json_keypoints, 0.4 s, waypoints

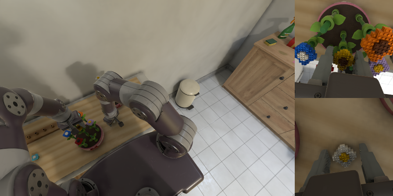R 411 -6 32, 15 8 -99, 49 -87 0, 53. L 394 159 193, 0 0 -100, 1 -100 0, 37. Base. Camera -1 -36 881, 45 -27 -85, -51 -86 0
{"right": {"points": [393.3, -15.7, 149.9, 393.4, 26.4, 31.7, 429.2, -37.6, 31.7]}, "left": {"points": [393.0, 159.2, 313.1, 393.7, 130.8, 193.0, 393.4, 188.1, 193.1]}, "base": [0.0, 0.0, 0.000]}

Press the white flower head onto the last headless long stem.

{"right": {"points": [395.3, -15.0, 149.7, 408.2, 3.8, 31.5, 418.0, -13.8, 31.5]}, "left": {"points": [392.3, 161.0, 311.1, 393.0, 125.0, 191.1, 392.5, 197.4, 191.2]}, "base": [0.1, 0.2, 0.000]}
